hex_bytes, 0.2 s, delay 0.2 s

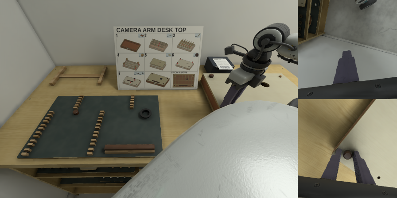R 320 393 353, 0 100 0, 86 0 50, 32. L -451 306 -129, 0 100 0, 41 0 -91, 0. Base. Head -42 46. Camera 466, 0 72 69, 100 0 0

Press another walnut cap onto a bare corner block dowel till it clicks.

8C97A87477FC8037C7B86800800800800800800FF8800800800800800
